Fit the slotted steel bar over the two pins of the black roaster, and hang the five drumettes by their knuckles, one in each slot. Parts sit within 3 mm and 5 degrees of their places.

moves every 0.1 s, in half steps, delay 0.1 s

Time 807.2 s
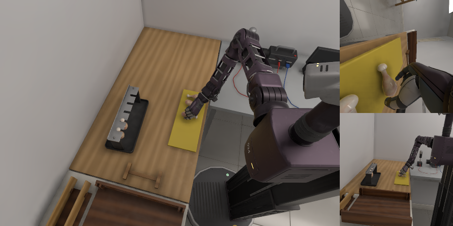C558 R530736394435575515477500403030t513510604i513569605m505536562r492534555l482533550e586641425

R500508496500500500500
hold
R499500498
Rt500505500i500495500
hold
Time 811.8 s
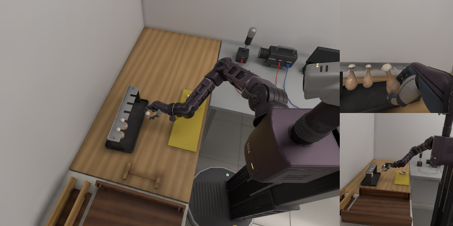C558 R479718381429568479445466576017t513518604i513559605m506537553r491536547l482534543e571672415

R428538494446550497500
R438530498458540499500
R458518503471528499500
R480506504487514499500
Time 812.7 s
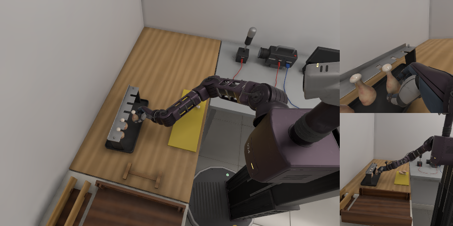C558 R463725381423561481476501597017t513518604i513559605m506537553r491536547l482534543e558686401

R486498502
R470500506500502500500
R464500507
R465500504
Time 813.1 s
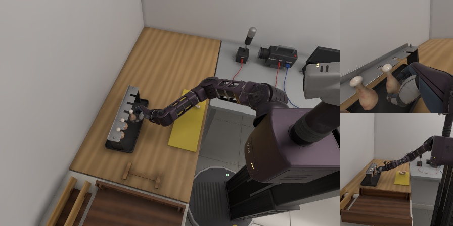C558 R459726382423561481477501597017t513518604i513559605m506537553r491536547l482534543e556686399

R473500503
R479500502
R490500502
R497498499
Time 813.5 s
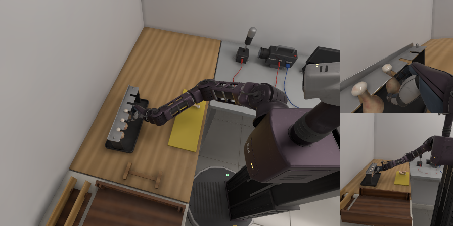C558 R453726383423561481477501597017t513518604i513559605m506537553r491536547l482534543e552686396

hold
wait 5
R504502498498500501500
R503504497t501506499i501494499l500501500
R501502497t500502500i500498500
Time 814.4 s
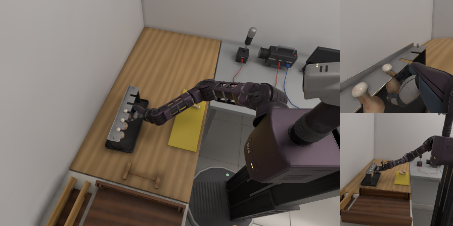C558 R453726383423561481477501597017t513518604i513559605m506537553r491536547l482534543e552687396

R501500497499500498500t500499500i500501500l500499500
Rt500497500i500503500l500499500
hold
hold
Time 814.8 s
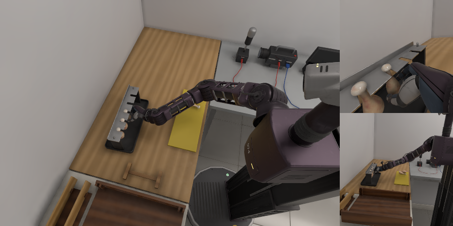C558 R453727383424562481477502597020t513517604i513561605m506537553r491536547l481534543e552687396

Rt500499500m500499503r500499502l501500501
Ri500501500m500499506r500499503l501499504
Rm500499506r501497504
Rm500500505r500499505
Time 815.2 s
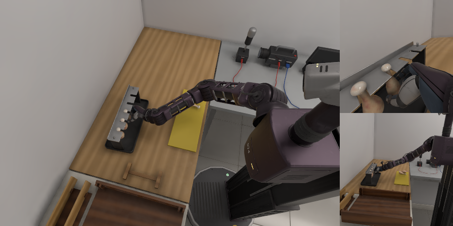C558 R453727383424562481477502597022t513515604i513563605m506536557r491535549l482533545e552687396

Ri500501500m500500504
R504498500r500501503l500500501e501494506
R526498504r500500502l500500501e517492519
R548498510t500495500i500505500r500500502l500500501e535492531
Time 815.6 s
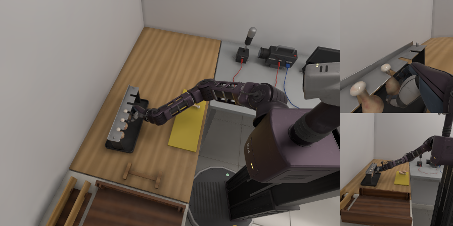C558 R454727384424562481477502597023t513515604i513564605m506536562r492534554l482533547e552686396

R565498514504496500500m500500501l501500501e548488540
R571496517513490501500l501500501e553478547
R584490523532474499500l500500502
R594482527549460496500l500500501
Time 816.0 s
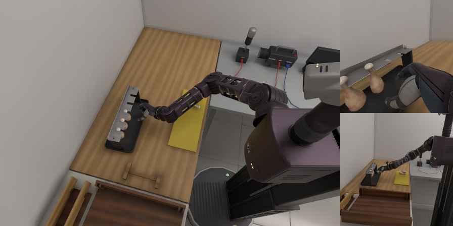C558 R468726387424563481472495596029t512510604i513568605m506536562r492534555l482533549e561683404

R590478527555452496500l500500501
R580480524559450494500
R571482519559450494500
R569484518560448494500
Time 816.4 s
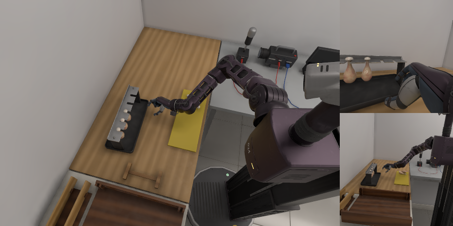C558 R486722393433573484442462572030t513510604i513569605m506536563r492534555l482532550e575670417

R566484517560448494500
R564486516560450494500
R562486517558450493500
R562488517560448492500
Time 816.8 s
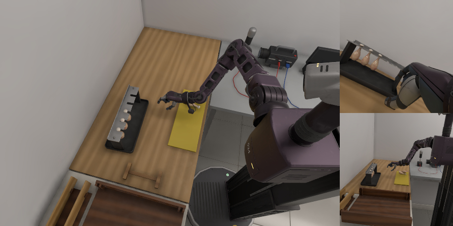C558 R499720397440580493423444531030t513510604i513569605m506536563r492534555l482532550e582653423

R562490517558450493500
R564492518558450493500
R564496518557450491500
R568500521559448490500
